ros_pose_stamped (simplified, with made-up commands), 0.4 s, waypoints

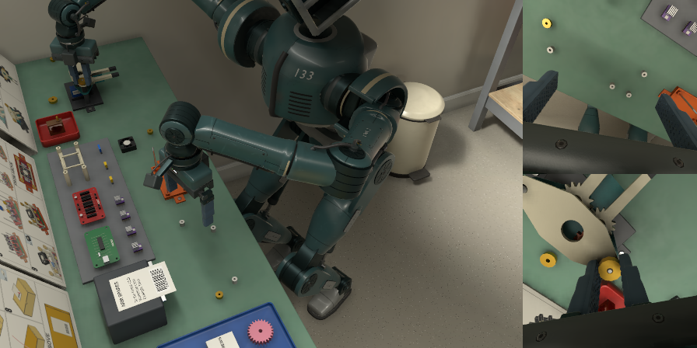R 427 -481 907, 0 0 -100, -66 75 0, 22. L 508 134 991, 0 0 -100, 0 -100 0, 110. Base. Camera 899 772 1839, -47 -51 -72, -75 66 2
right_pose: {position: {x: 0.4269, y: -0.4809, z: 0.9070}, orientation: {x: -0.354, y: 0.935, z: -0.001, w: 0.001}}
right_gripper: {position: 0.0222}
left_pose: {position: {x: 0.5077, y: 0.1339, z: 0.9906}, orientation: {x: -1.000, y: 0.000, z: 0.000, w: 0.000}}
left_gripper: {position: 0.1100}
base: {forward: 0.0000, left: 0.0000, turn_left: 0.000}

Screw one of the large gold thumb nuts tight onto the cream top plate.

right_pose: {position: {x: 0.4265, y: -0.4812, z: 0.9081}, orientation: {x: -0.353, y: 0.936, z: -0.001, w: 0.001}}
right_gripper: {position: 0.0372}
left_pose: {position: {x: 0.5076, y: 0.1340, z: 0.9907}, orientation: {x: -1.000, y: 0.000, z: 0.000, w: 0.000}}
base: {forward: -0.0007, left: 0.0002, turn_left: 0.000}
